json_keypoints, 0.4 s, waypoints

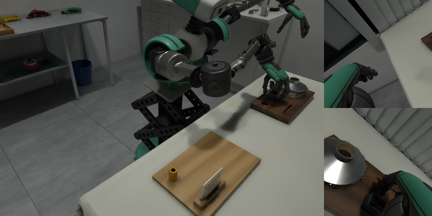R 484 25 951, 2 -2 -100, 99 -14 2, 52, tips 15 13 125, 24 80 126, 6 80 125, -10 40 65, -21 39 59. L 417 416 1099, -1 0 -100, -100 0 1, 96, tips 15 12 123, 21 -106 124, 4 -106 125, -13 -107 122, -28 -104 102. Base. Camera 629 -931 1448, -51 65 -57, 79 62 1
{"right": {"points": [481.7, 28.1, 1070.5, 448.2, 30.2, 949.8, 519.6, 20.4, 951.4], "thumb": [15.1, 13.2, 124.5], "index": [23.8, 80.3, 125.5], "middle": [6.5, 80.4, 125.5], "ring": [-10.0, 40.4, 65.3], "little": [-21.2, 39.5, 59.2]}, "left": {"points": [417.8, 415.9, 1218.8, 359.1, 416.0, 1099.1, 475.1, 415.9, 1098.4], "thumb": [15.1, 12.0, 123.1], "index": [21.1, -105.7, 124.2], "middle": [4.0, -106.2, 125.3], "ring": [-12.5, -106.9, 121.5], "little": [-28.1, -104.4, 102.2]}, "base": [0.0, 0.0, 0.000]}

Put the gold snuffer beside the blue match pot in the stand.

{"right": {"points": [478.7, 9.7, 1131.7, 445.0, 12.3, 1011.0, 516.3, 2.2, 1012.4], "thumb": [15.2, 13.3, 124.5], "index": [23.7, 80.7, 125.5], "middle": [6.4, 80.5, 125.5], "ring": [-10.1, 40.2, 65.3], "little": [-20.9, 39.9, 58.5]}, "left": {"points": [417.7, 415.8, 1218.9, 359.0, 415.8, 1099.3, 475.0, 415.7, 1098.6]}}
